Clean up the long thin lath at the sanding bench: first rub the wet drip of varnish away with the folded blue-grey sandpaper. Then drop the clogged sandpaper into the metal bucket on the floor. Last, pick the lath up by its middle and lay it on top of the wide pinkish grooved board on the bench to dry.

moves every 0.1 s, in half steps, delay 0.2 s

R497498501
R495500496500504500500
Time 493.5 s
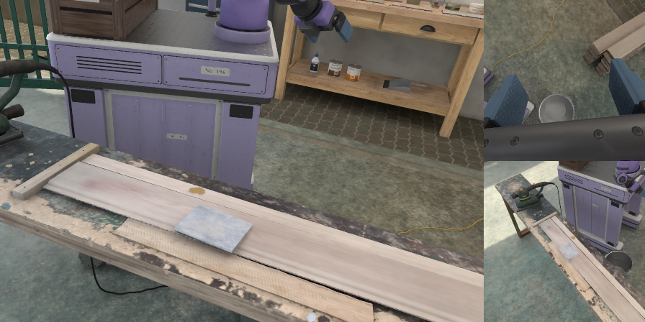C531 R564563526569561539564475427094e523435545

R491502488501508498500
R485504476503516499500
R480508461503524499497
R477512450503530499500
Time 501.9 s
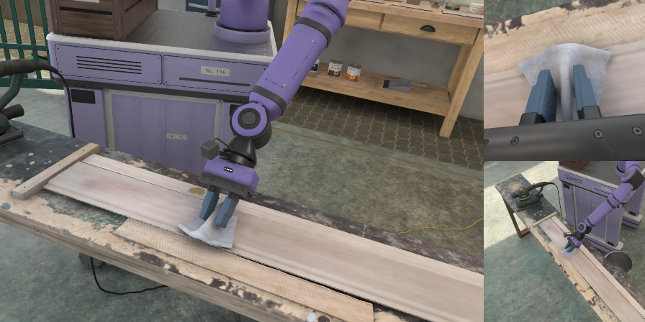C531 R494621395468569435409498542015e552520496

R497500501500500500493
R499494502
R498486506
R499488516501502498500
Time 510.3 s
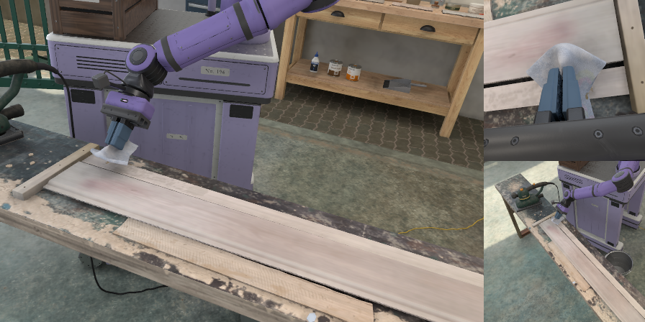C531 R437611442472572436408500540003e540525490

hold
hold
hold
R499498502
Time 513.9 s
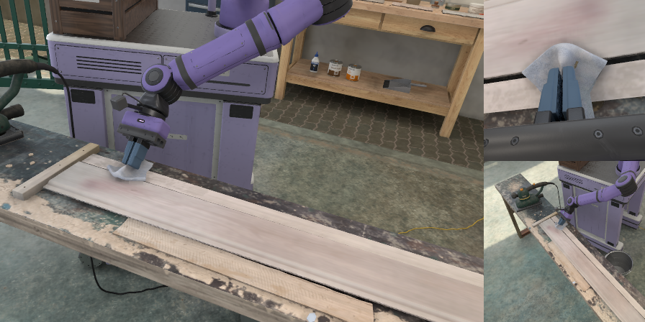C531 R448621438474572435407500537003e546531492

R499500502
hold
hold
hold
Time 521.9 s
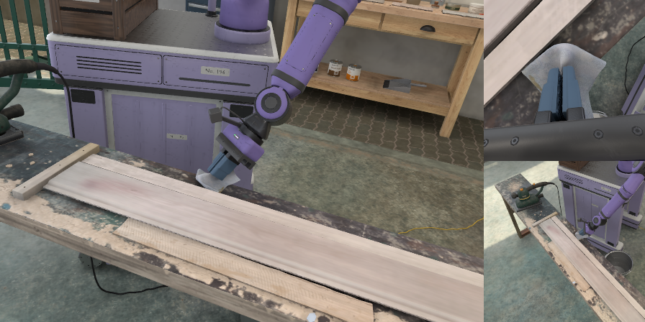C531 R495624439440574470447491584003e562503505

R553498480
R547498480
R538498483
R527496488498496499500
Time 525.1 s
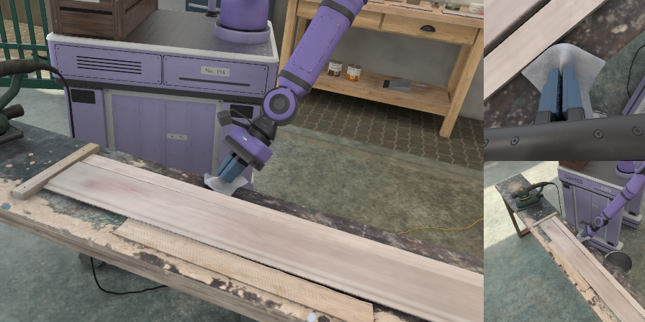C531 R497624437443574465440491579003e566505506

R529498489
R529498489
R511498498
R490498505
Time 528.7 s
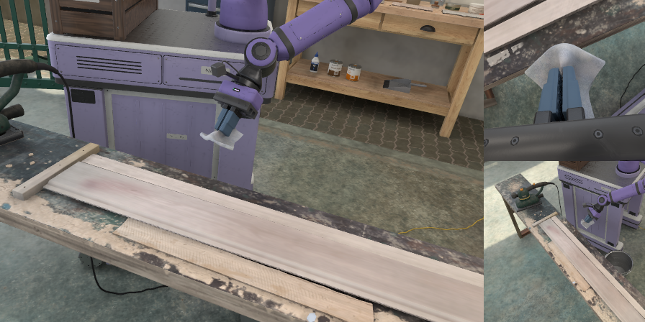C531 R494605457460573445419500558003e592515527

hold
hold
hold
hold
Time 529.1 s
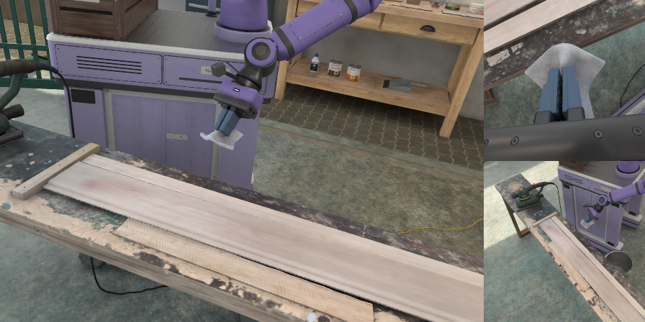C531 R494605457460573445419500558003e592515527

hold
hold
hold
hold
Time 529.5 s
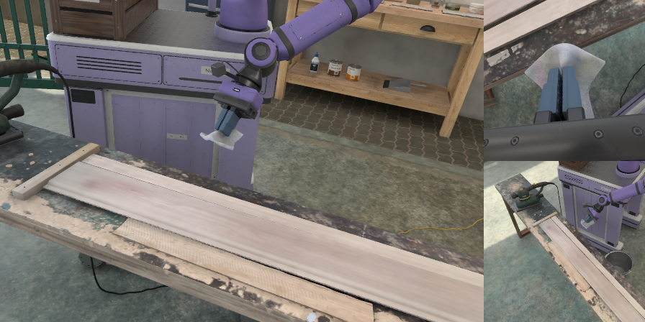C531 R494605457460573445419500558003e592515527

hold
hold
hold
hold
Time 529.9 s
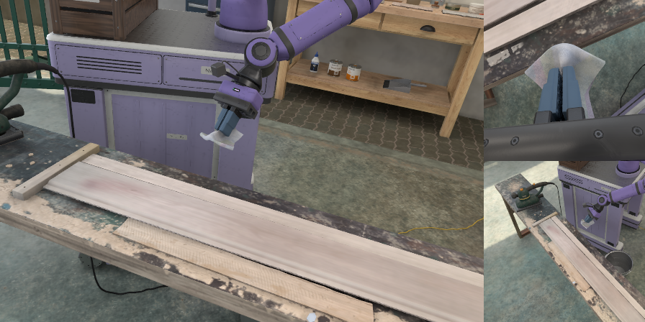C531 R494605457460573445419500558003e592515527

hold
hold
hold
hold
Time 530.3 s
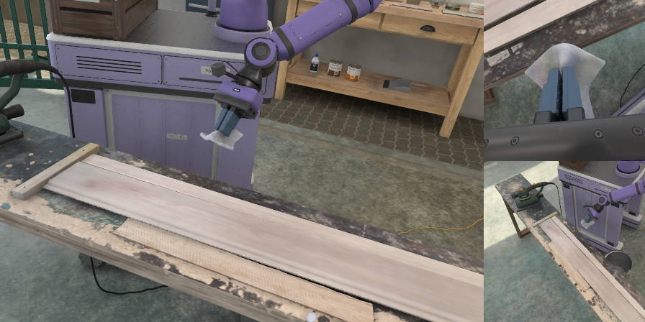C531 R494605457460573445419500558003e592515527

hold
hold
hold
hold
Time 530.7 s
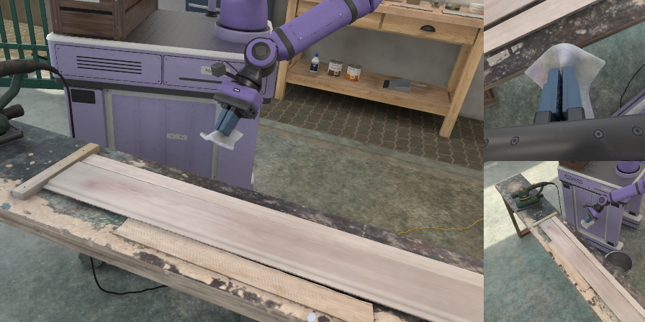C531 R494605457460573445419500558003e592515527

hold
R509502512
R522510522
R540522537500502500500
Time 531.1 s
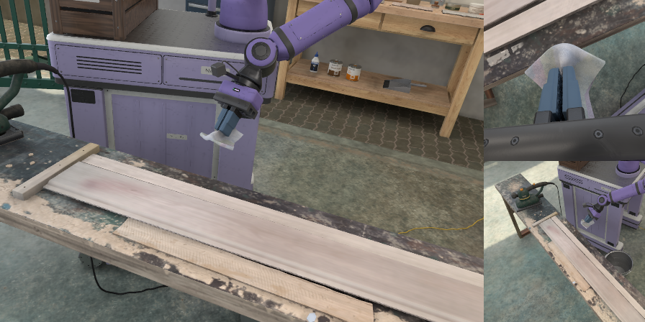C531 R495605457460573445419500558003e593516527

R553534548501504498500
R565544557
R567550562500502500500e559552580
R567558564502504501500e561574593
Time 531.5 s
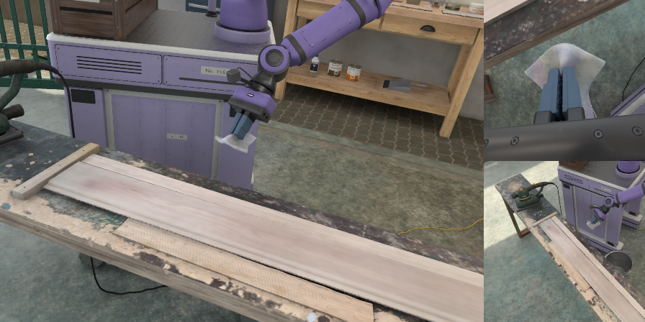C531 R506612467459573445420500560003e602520538

R563564562503504499500e554578595
R560568559501504498500e544578594
R557572556e534566584
R555576555500502500500e523556574
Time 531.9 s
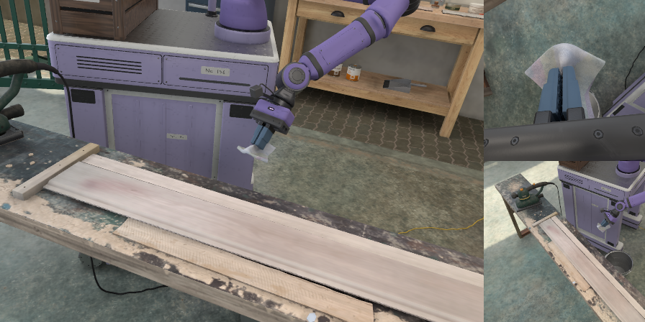C531 R520626479458574447422500562003e613536558

R549580553503502499500e519560574
R546582550503502499500e513560566
R544586549500502500500
R542588544500502500500
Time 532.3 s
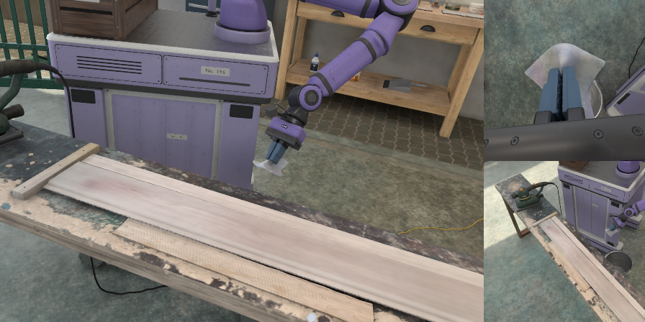C531 R531644491457574448423500563003e618550574

R537590540501502498500
R534592537501502498500
R531596534500502500500
R526598530500502500500
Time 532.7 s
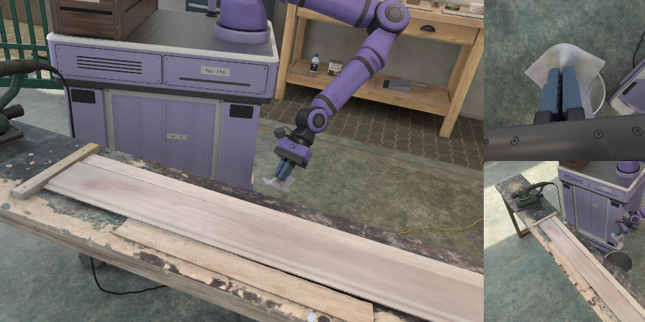C531 R540664499457574449424500565003e617561583

R521600524501502498500
R519602519
R514602515
R509594512500502500500
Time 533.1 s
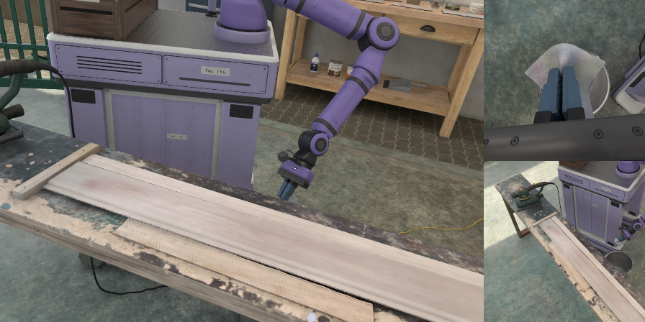C531 R545687505456574449425500566003e614575586

R504580506
R501560503
R499536502
R500516500
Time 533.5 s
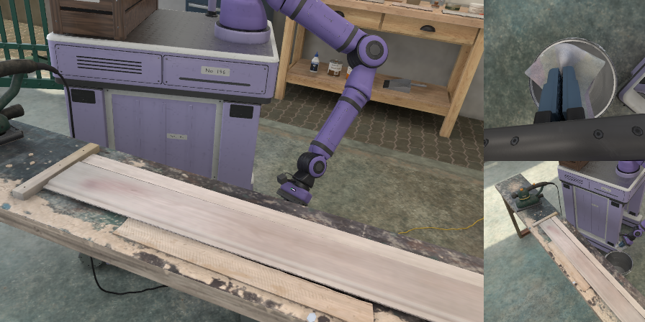C531 R546705506455574450426500567003e608587585

hold
R500498500
hold
hold
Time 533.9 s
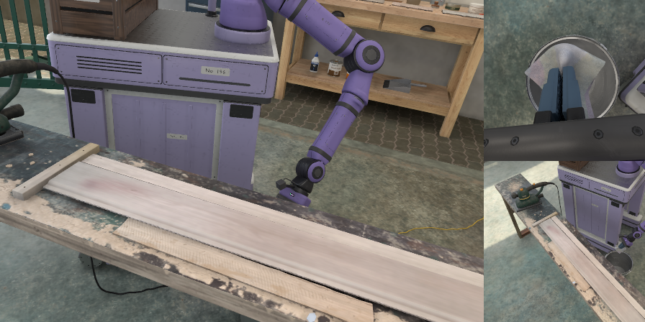C531 R546707506455574450426500567003e607589584

hold
hold
R500498500
hold
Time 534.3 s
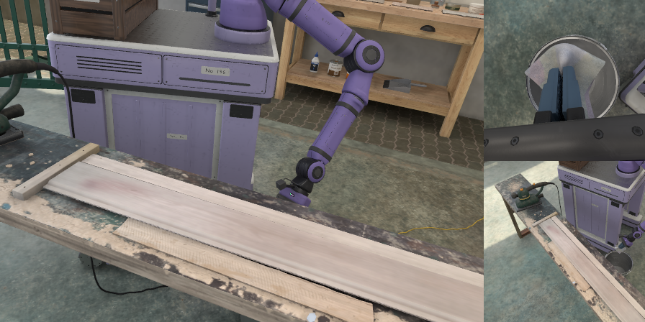C531 R546707506455574450425500567003e607589584

hold
R500496500
hold
R500498500500500500540
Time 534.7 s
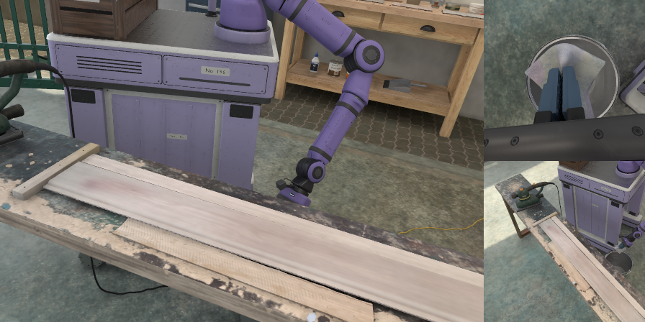C531 R546707506455574450425500567003e607589584

R500500500500500500540
R500498500500500500540
R497498501500500500540
R497498501501500498528
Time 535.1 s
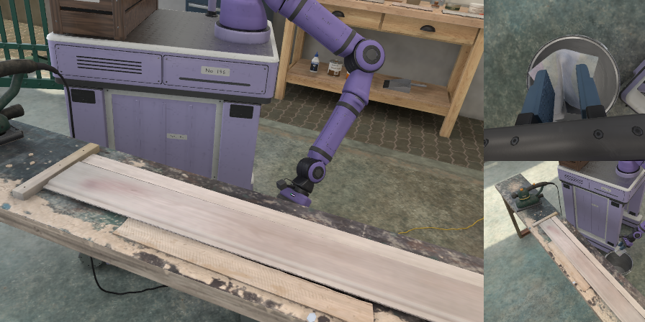C531 R547707506455574450426500567047e607589584

hold
R500498500500500500500
hold
hold
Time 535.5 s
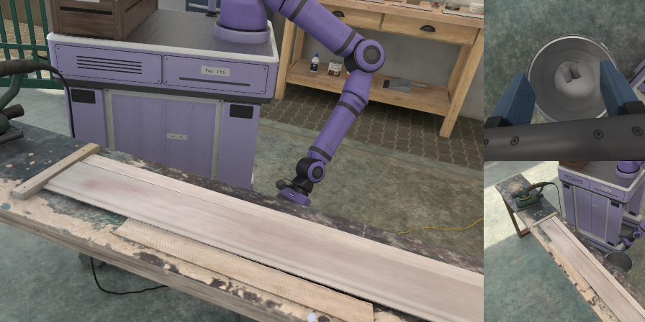C531 R546707506455574450426500567075e607589584

hold
hold
hold
hold
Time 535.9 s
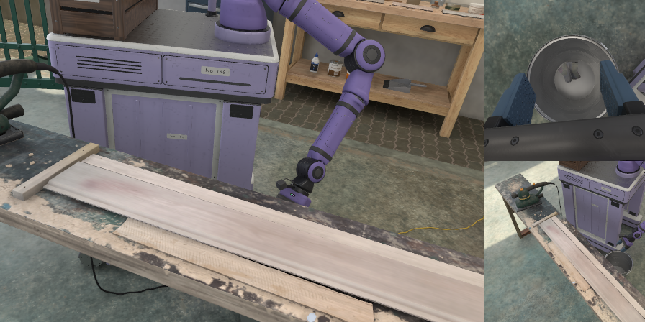C531 R546707506455574450426500567075e607589584

R501486490500496500500
R504474476500490500500
R507456460500482500500
R509442444500476500500
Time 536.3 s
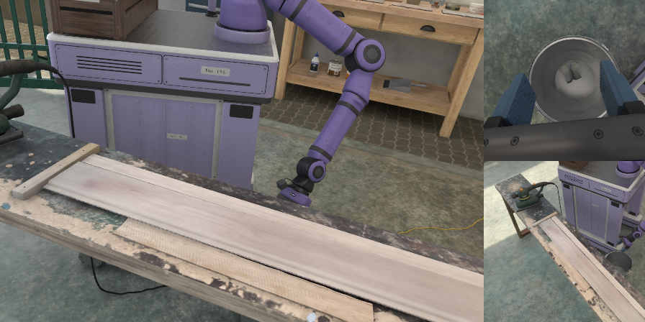C531 R547705503457574449423500564075e608588584

R513430432498472499500e502502524
R515422427498468499500
R515420427500466500500
R512418428500466500497
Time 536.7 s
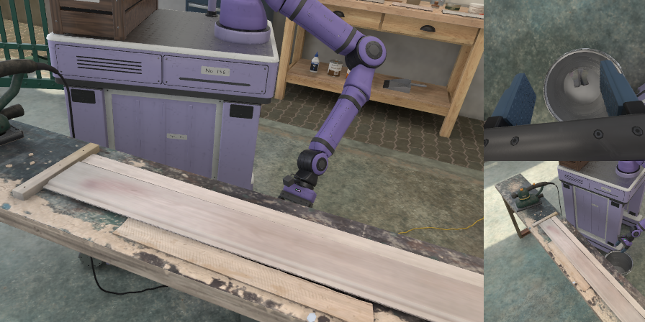C531 R550690489469574441412500547075e609588588

R509416431498466499500
R507412432498464499494e492514493
R502412439498464499500e497496471
R501410443497462497494e506472451
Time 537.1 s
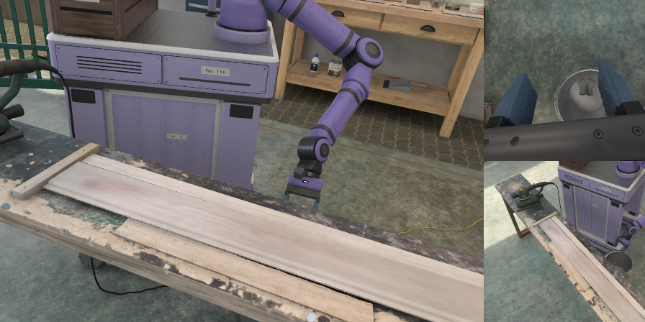C531 R553672474485575435402499522066e607590588

R498412451497462497500e510454436
R492410455496462499491e512436422
R490410463498462499500e509422414
R487412466498462499491e505410406
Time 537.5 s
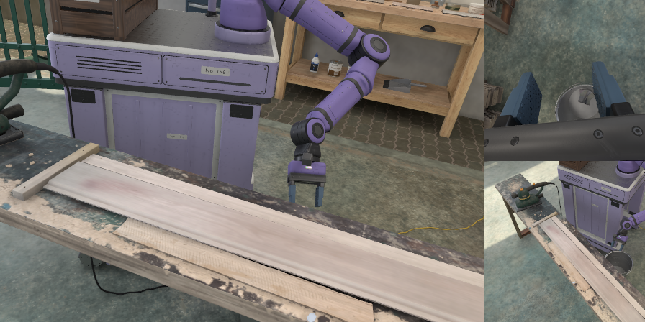C531 R553656464502574433400500498051e609584579

R485414471496462499500e497408406
R482412473496462499491
R481412474499464497500e483442426
R482414473499462497492e478436424
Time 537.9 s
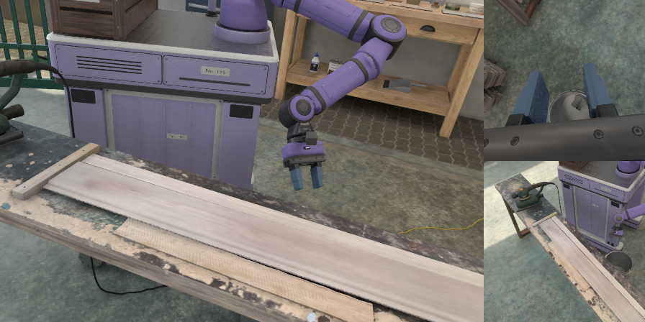C531 R550635456523573435406500466033e609563556

R481416470498462499500e472450429
R480422467498462499493e467474436
R478434459499464497500e460488433
R479446446499464497497e451478422
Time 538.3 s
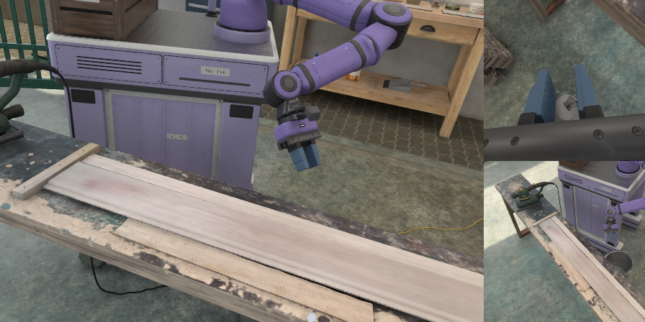C531 R546617450541572444419500441018e603553541

R477462433498462499500e437474413
R473474419496464499500e423462403
R472492410497466497500e414478406
R474506404499470497500e411508416
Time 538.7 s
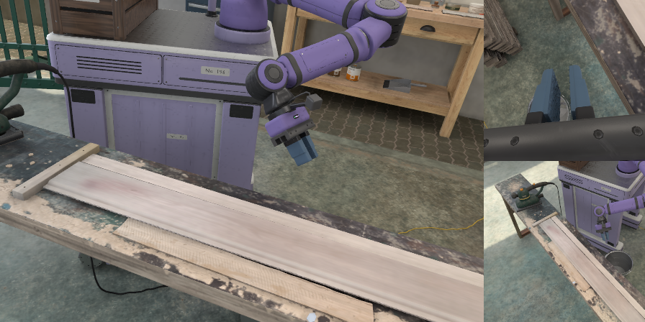C531 R542610435555572457439500421015e590547522

R474518404498472499500
R475522409498474499500e400502427
R478526429498480499500e414500443
R485530450498488499500e437516463
